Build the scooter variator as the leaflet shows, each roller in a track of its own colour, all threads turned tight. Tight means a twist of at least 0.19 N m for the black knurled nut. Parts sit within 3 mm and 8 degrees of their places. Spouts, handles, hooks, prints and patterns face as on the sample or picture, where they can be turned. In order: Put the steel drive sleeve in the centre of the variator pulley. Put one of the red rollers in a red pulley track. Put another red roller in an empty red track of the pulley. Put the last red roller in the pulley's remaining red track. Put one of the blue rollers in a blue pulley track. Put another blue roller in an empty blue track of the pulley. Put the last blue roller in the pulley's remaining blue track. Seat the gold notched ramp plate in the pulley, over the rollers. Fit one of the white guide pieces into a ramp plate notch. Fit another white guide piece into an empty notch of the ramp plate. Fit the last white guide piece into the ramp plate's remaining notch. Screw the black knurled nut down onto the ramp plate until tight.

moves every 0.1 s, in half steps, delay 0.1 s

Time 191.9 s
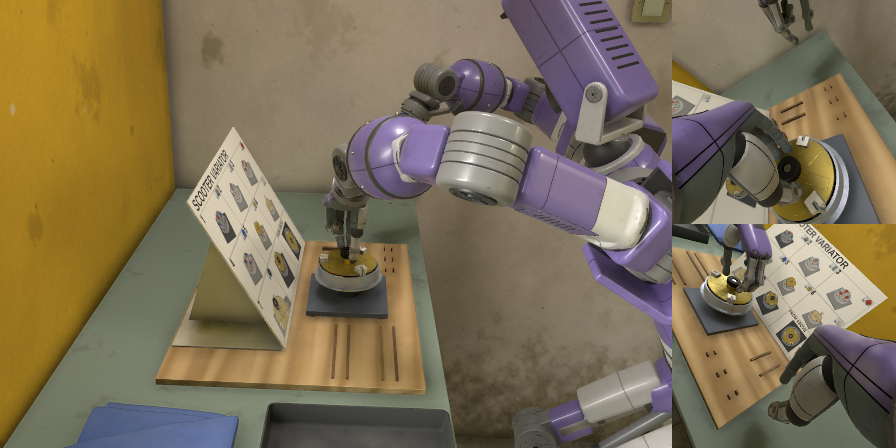C524 R530627594499600500412499452014t515526625i515567625m506543575r490540566e614595642 L508636532500600500532500405038t515480624i524427626m507427625r490459565e546558449

L501500498500454500500e524454530
L500500500501452498500e510482513
L498500499501448498500e502494510
L500500500500444500500e499498513
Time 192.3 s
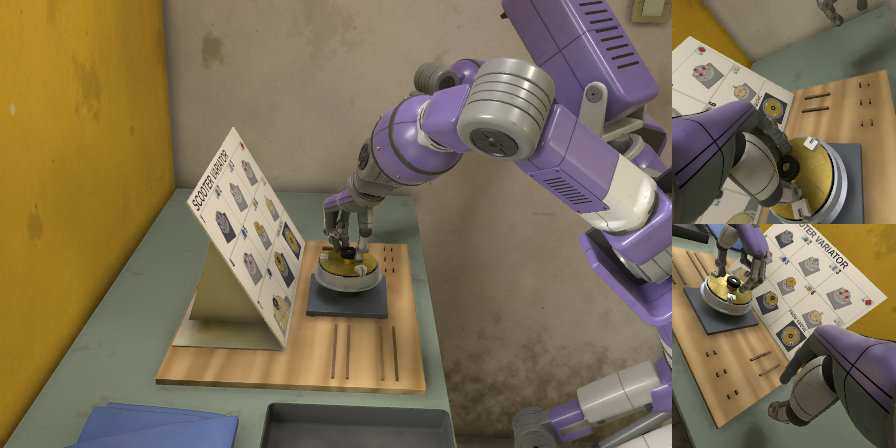C524 R530627594499600500412499452014t515526625i515567625m506543575r490540566e614595642 L508636532501600500563500423038t515480624i524427626m507427625r490459565e550552453

L499498502499442502500e491508511
L499500502499426502500e476526516
L497500501500408500500e464544528
L497500501502400501500e458558543
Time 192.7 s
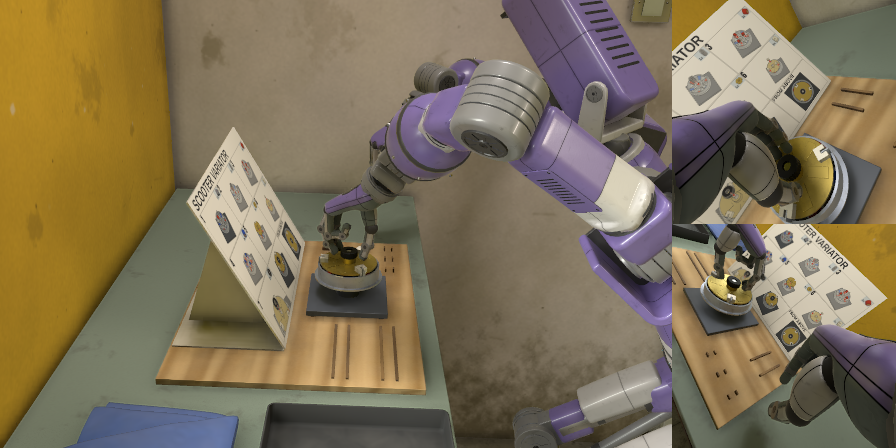C524 R530627594499600500412499452014t515526625i515567625m506543575r490540566e615595642 L508636532500600499593500464038t515480624i524427626m507427625r490459565e545557457

L499500502500400500500e455570555
L500500500500398500500e462568569
L501502498500402500500
L503502499498416499500
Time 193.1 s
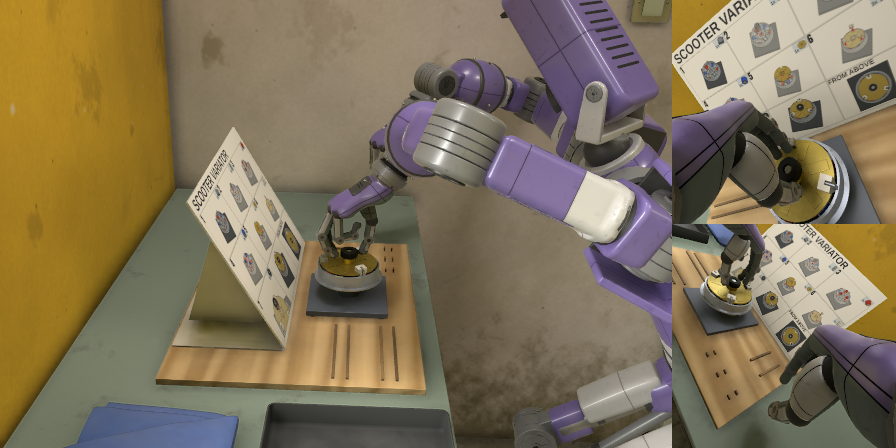C524 R530627594499600500412499452014t515526625i515567625m506543575r490540566e614596642 L508636532500600501593500537038t515480624i524427626m507427625r490459565e538569470

L504500502498434499500
L502502501500462500500
hold
hold
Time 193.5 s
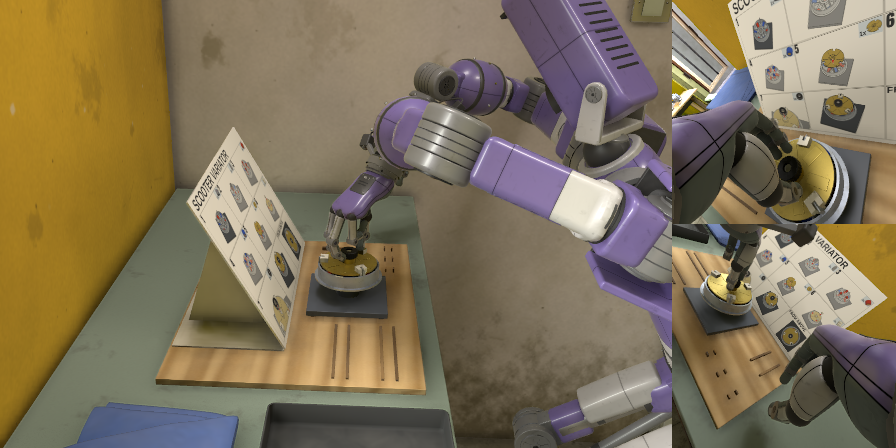C524 R530627594499600500412499452014t515526625i515567625m506543575r490540566e614595642 L508636532499600500571500571038t515480624i524427626m507427625r490459565e538571478

hold
Lt500497500i500504500m500503500
L499500502500498500500t500495500i500506500m500505500
Li500506500
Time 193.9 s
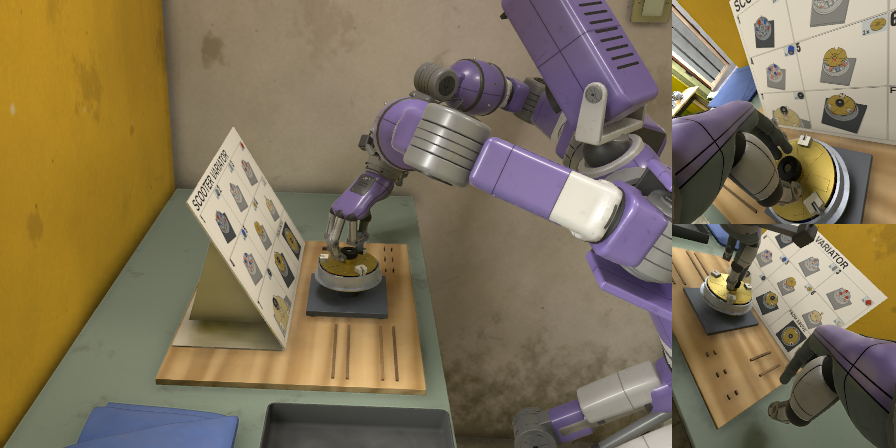C524 R530627594499600500412499452014t515526625i515567625m506543575r490540566e614596642 L508636532499600500570500571033t515477624i524430626m507429625r490459565e538571478

L500500500t500496500i500506500m500505500
Lt500496500i500506500m500505500
L500500500500504500500t500501500i500506500m500505500
L500500500498526499500i500501499m500505500
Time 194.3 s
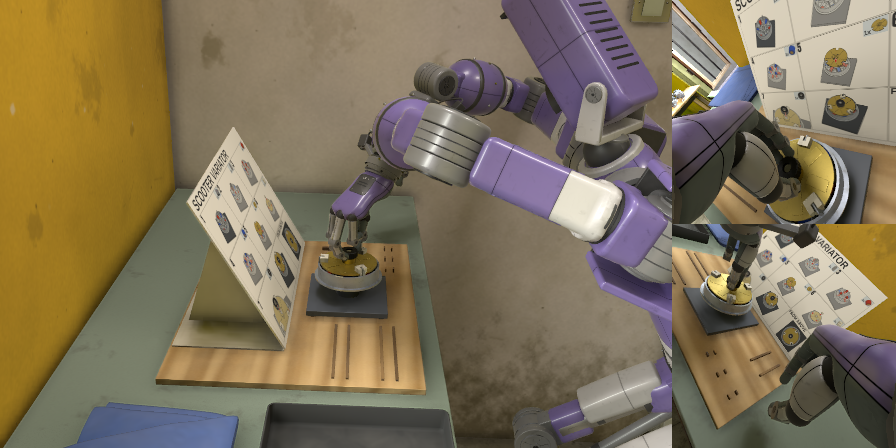C524 R530627594499600500412499452014t515526625i515567625m506543575r490540566e614596642 L508636532499600500571500571025t516475625i524435626m507434625r490459565e538571478

L500500500501554498500t500495499i499504498m500501499
L502500501501578498500t501486497i499507498m499504498r500500498e500488433
L502500501500592500500t501481495i499511497m499507496r500500497
L502500501500598500500t501481495i499512497m499509497e504502413
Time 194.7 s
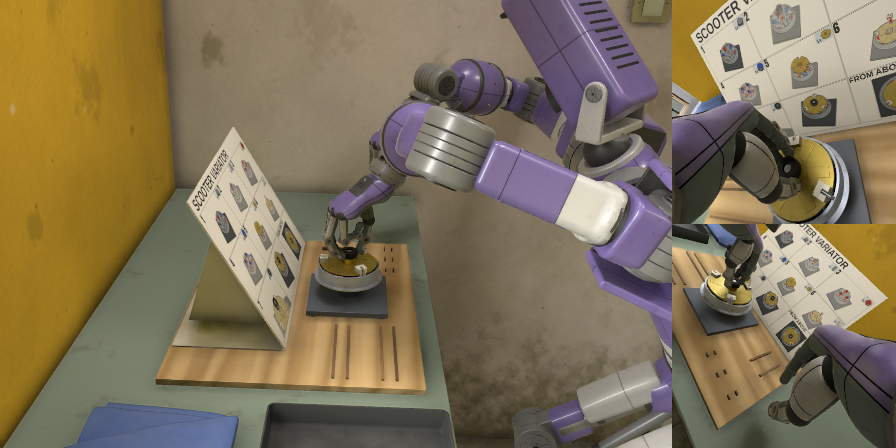C524 R530627594499600499412499452014t515526625i515567625m506543575r490540566e615595642 L508636532500600500597500524023t516473624i524435626m506435625r490459564e538570465

L500500500500600500500i498513496r500500497
L501500498500600500500m500509497r500500497e510520411
L503500499501598498500
L503500499501596498500r500499497
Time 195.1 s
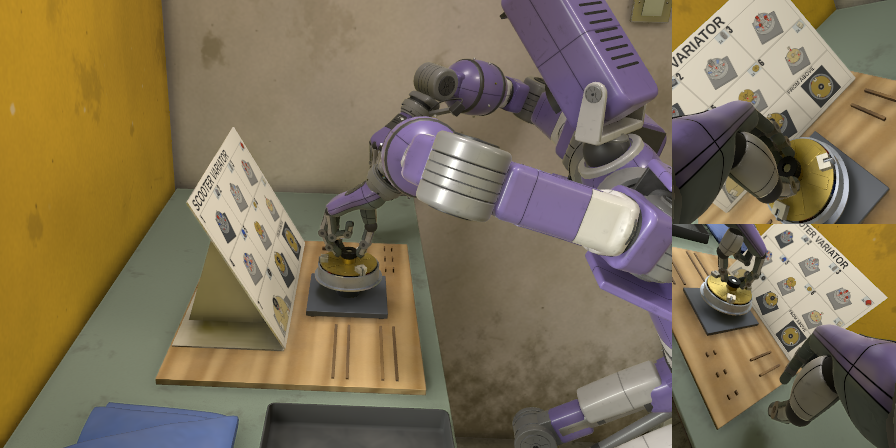C524 R530627594499600499412499452014t515526625i515567625m506543575r490540566e614595642 L508636532500600499587500451022t515473624i524436626m506435625r490459560e539574446

L501500498501590498500e507528453
L501500498501586498500
L500500500501584498500r500499497
L500500500501584498500e483582499
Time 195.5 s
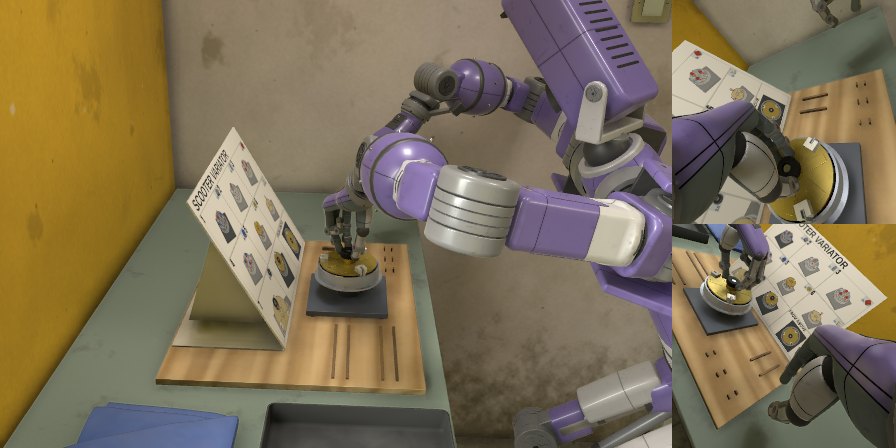C524 R530627594499600500412499452014t515526625i515567625m506543575r490540566e615595642 L508636532499600499539500408022t515473624i524436626m506435625r490458558e539581439

L501500498500590500500e476594520
L501500498500596500500
L501500498500600500500
L500500500500602500500e477518584
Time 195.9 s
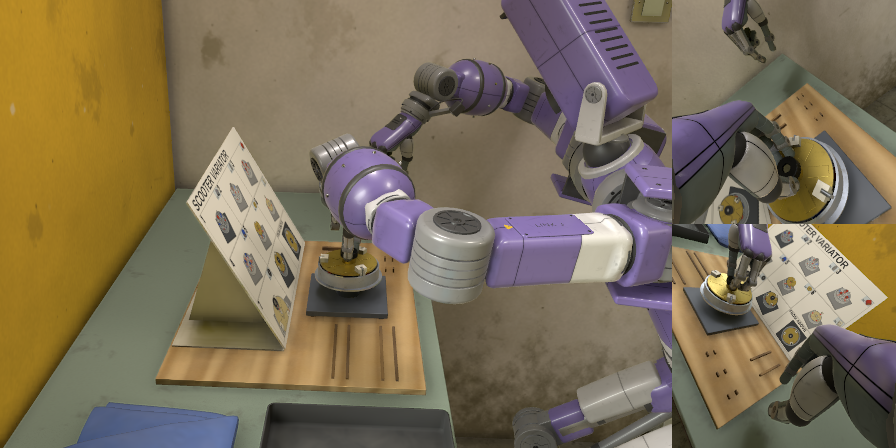C524 R530627594499600500412499452014t515526625i515567625m506543575r490540566e614595642 L508636532500600500471500404022t515473624i524436626m506435625r490457556e535597447

L500500500500602500500
L500500500499600502500e489490602
L500500500499600502500
L500500500497594501500
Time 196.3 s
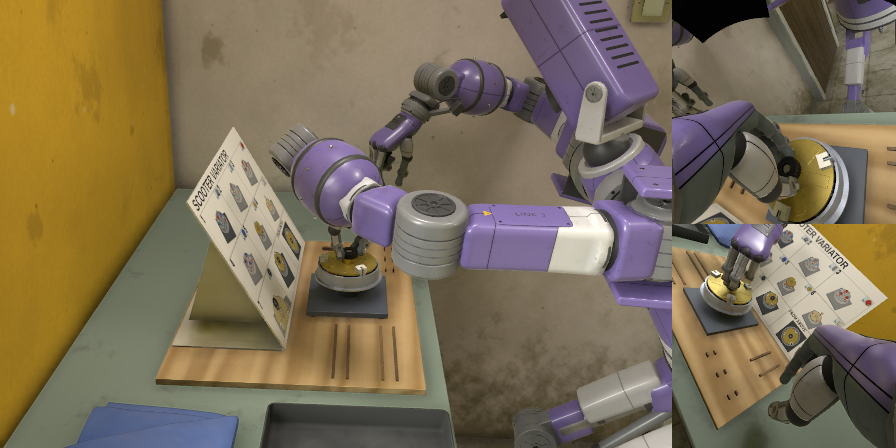C524 R530627594499600500412499452014t515526625i515567625m506543575r490540566e614595642 L508636532500600501412501452022t515473624i524436626m506436625r490457556e532596469

L500500500497578501500e509482591
L500500500497568501500e513470577
L500500500497562503500e519456569
L500500500498560504500t503481494m500507497r500499500e525440563
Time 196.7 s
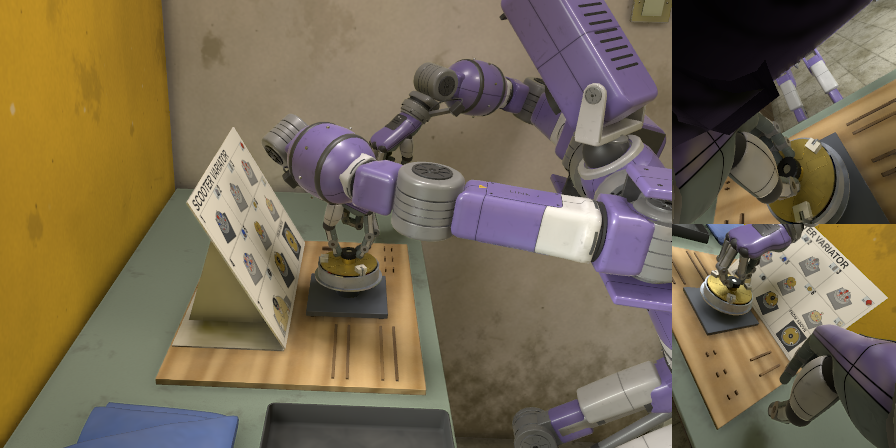C524 R530627594499600500412499452014t515526625i515567625m506543575r490540566e614596642 L508636532501600501400501504022t515474624i524437626m506437625r490457556e535591487

L500502500499558502500e530444563
L498500499499538502500
Re500500500 Le510486517
hold
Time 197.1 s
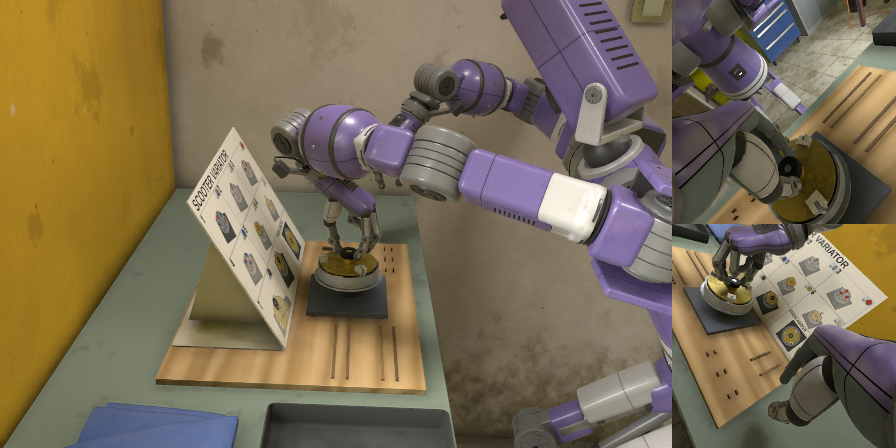C524 R530627594499600500412499452014t515526625i515567625m506543575r490540566e614596642 L508636532501600501405500532022t517474624i524437626m506437625r490457556e539583496

hold
L498500499497500501500t500481495
hold
Lt500488497i499507498m500504498
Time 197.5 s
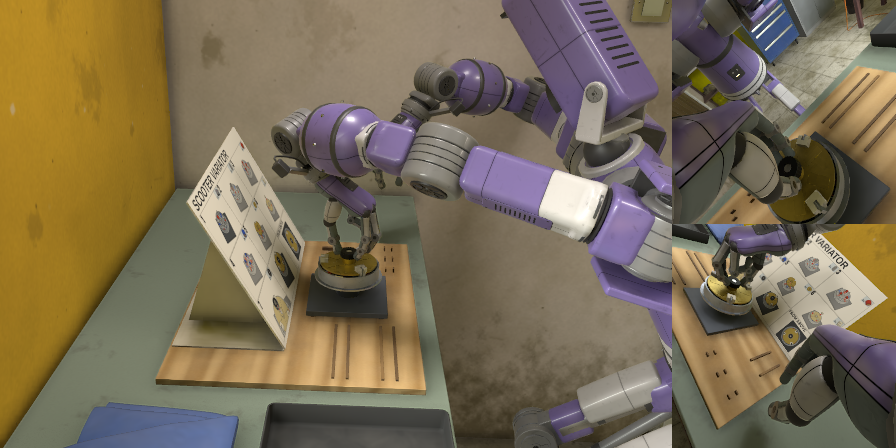C524 R530627594499600500412499452014t515526625i515567625m506543575r490540566e614595642 L508636532500600500405500532022t516474624i524436626m506436625r490457556e539583497

Lt501498500i500501500m500501500
Lt501501500i500499500m500499500
L500500500500498500500t501502500i500499500m500499500
L501500498500488500500t501502500i500498500m500498500
Re502500501 L501500498500466500500t501502500i500498500m500498500e487506464
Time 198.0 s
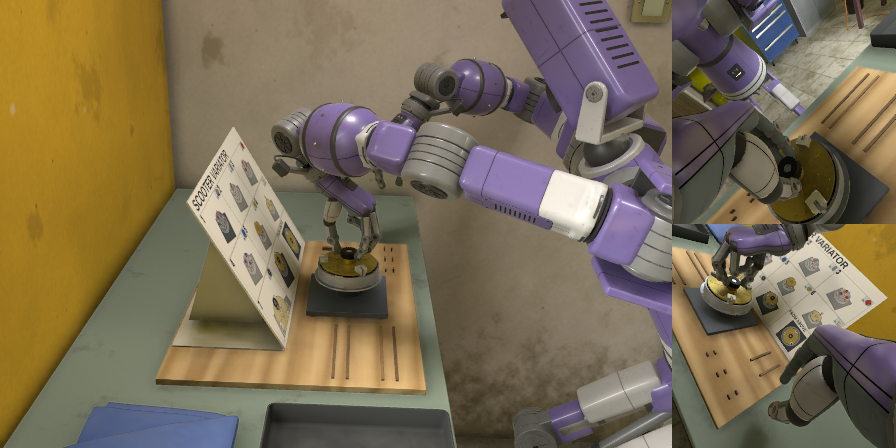C524 R530627594499600500412499452014t515526625i515567625m506543575r490540566e614595642 L508636532500600500405500530026t516476624i524435626m506434625r490457556e538583495

Re500498500 L498500499500442500500t500506500i500492500m500493500r500501503e476512438
L498502499500416500500t499505500r500502506
L500502500500400500500t499503500i499495500r500503507e478510384
Re497504501 L501498498502392501500t499499500r500502506e483518367
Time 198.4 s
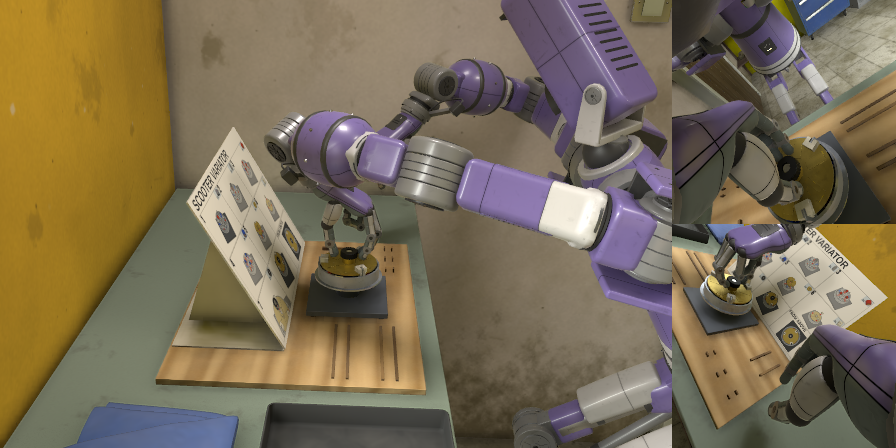C524 R530627594499600500412499452014t515526625i515567625m506543575r490540566e615595642 L508637532500600499402499481038t516481624i524427626m506428625r490458560e534585478

L501498498502390501500m500499500r500501504
L500498500502392501500r500500503
L500498500502394501500e521470398
Re500498500 L501500498503394499500
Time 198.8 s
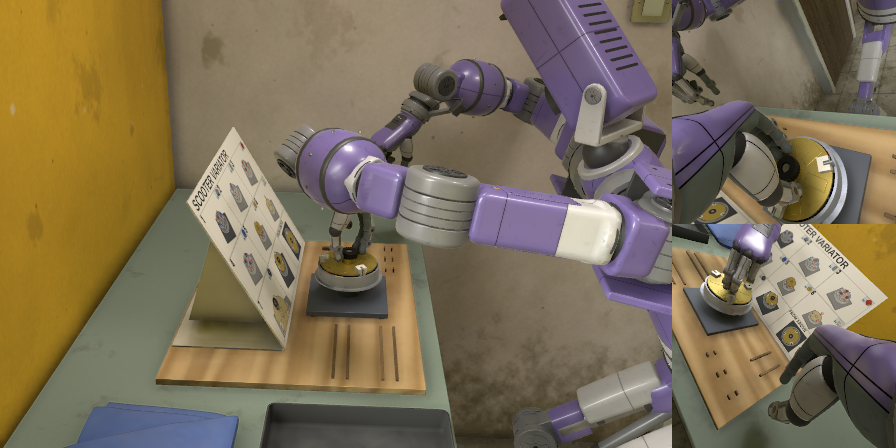C524 R530627594499600499412499452014t515526625i515567625m506543575r490540566e615595642 L508636532499600499447498415038t515479624i524427626m506427625r490460565e535583452

L500500500503396499500e536434437
L502504501502404501500
L502498501502414501500e542398505
L503502499502430501500
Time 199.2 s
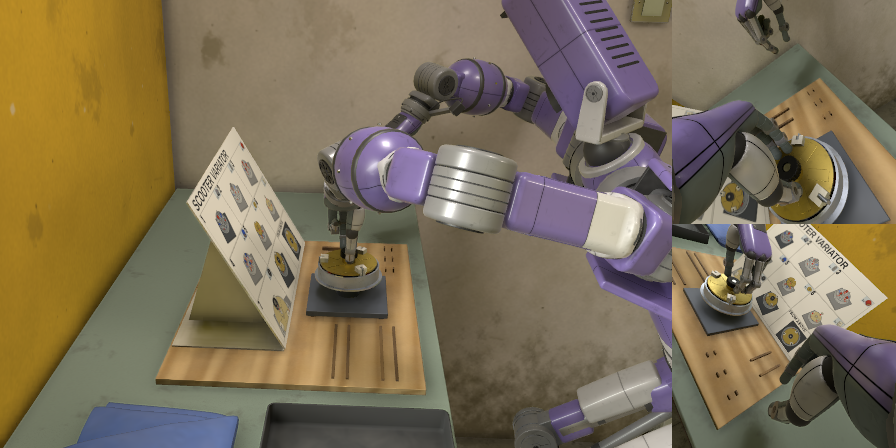C524 R530627594499600500412499452014t515526625i515567625m506543575r490540566e615595642 L508636532500600499518499402038t515479624i524427626m506427625r490460566e543566445

L501500498500444500500
L501500498501450498500e530438541
L500500500500452500500e515472521
L500500500500450500500e503492512
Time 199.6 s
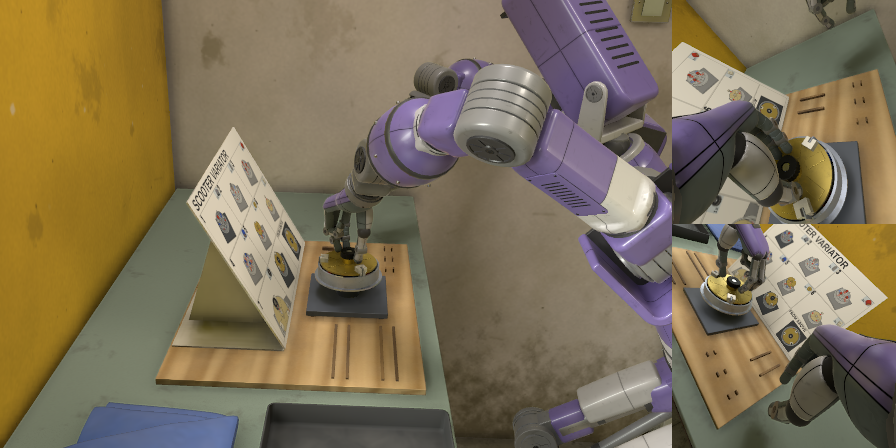C524 R530627594499600500412499452014t515526625i515567625m506543575r490540566e614595642 L508637532500600500557500418037t515479624i524427626m506427625r490460566e549552453

L497500501500440500500e497498516
L497500501500432500500e488510517
L499500502500420500500e478524521
L499498502502406501500e466542533
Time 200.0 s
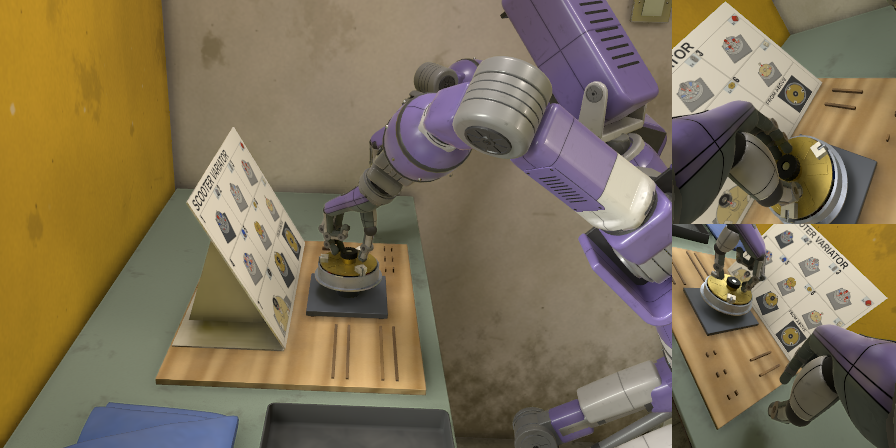C524 R530627594499600500412499452014t515526625i515567625m506543575r490540566e614595642 L508637532500600499588499452037t515479624i524427626m506427625r490460566e547554456

L499498502502396501500e457558549
L499500502500392500500e453574560
L500502500498400499500e462570569
L503502499498416499500
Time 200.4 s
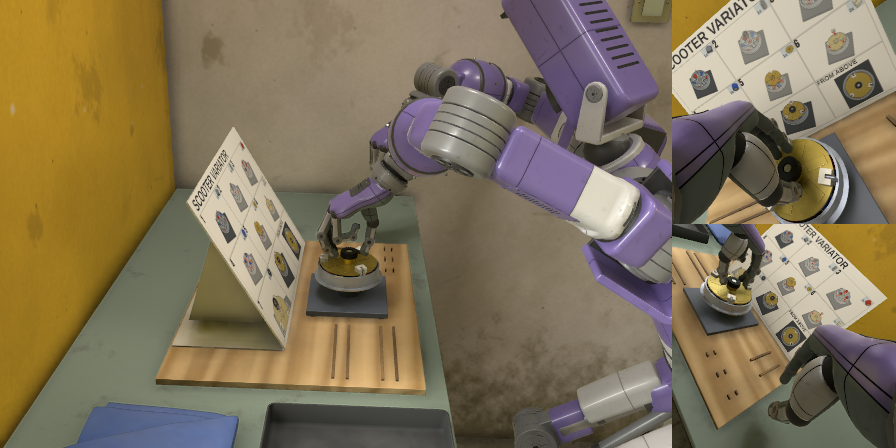C524 R530627594499600500412499452014t515526625i515567625m506543575r490540566e615595642 L508636532500600500594500535037t515479624i524427626m506427625r490460566e538568468

L503502499500440500500
L502502501500468500500
hold
hold
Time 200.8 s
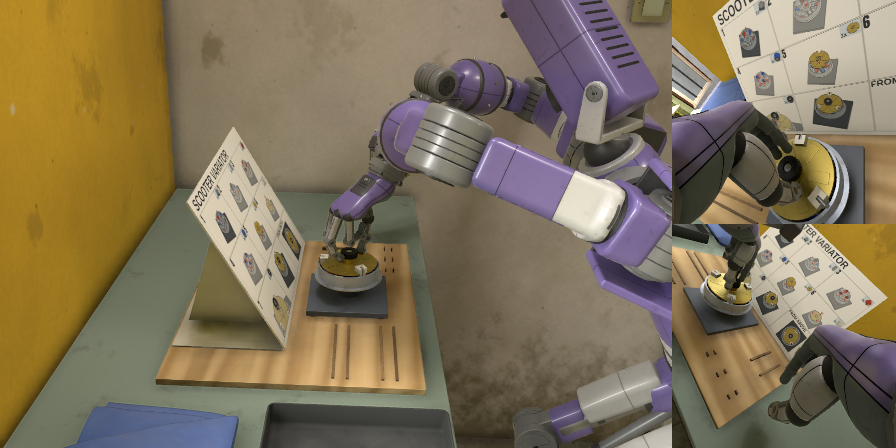C524 R530627594499600500412499452014t515526625i515567625m506543575r490540566e614595642 L508636532500600500580500560037t515479624i524427626m506427625r490460566e538570475

L500500500
Lt500495500i500506499m500504500
Li500507499m500505500
L500500500500498500500t500495500m500505500
Lt500495500i500505500m500505500
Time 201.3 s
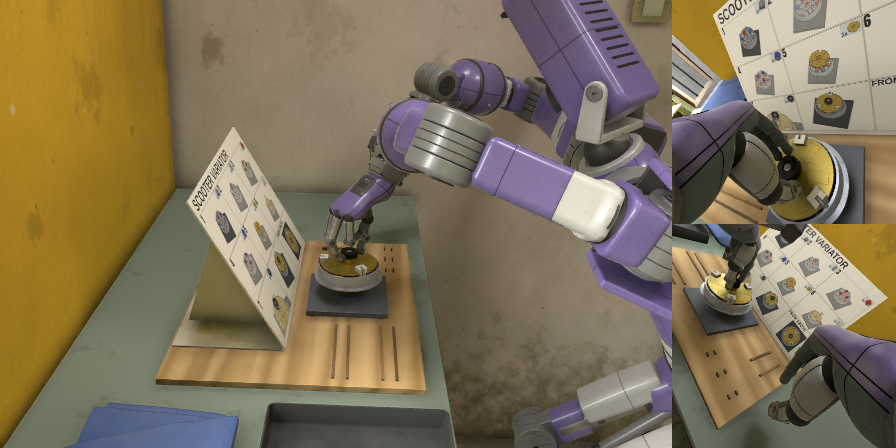C524 R530627594499600500412499452014t515526625i515567625m506543575r490540566e615595642 L508636532500600500580500559029t515475624i524432625m506431625r490460566e538570475

Li500499500m500505500
Lt500501500m500505500
L500500500500510500500t500496499i500503499m500502499
L500502500500536500500t501482495i499510498m499507497r500500498
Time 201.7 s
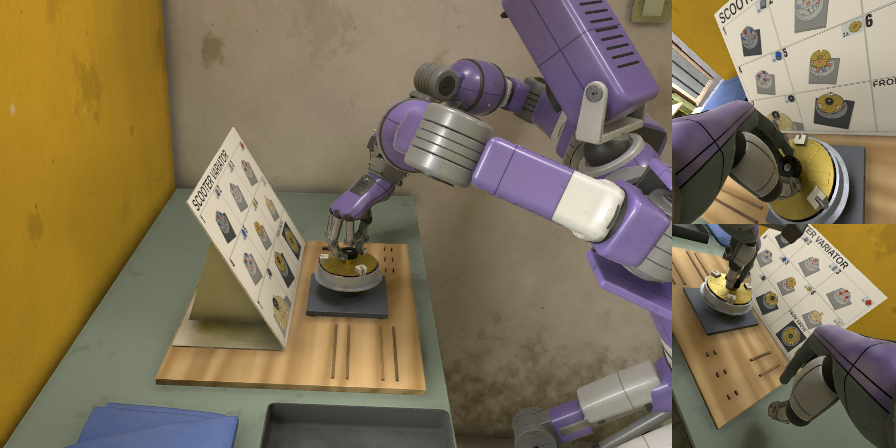C524 R530627594499600500412499452014t515526625i515567625m506543575r490540566e615595642 L508636532500600500580500559026t515475625i524432625m507434626r490460566e538570474

L500502500500564500500t502476492i499512497m499509495r500500497
L500502500500586500500t502476492i498511497m499510496
L500502500500598500500t502474491i498513496m500512495r500500497e504508408
L500502500500602500500t503471489i498515495m500513495r500500497
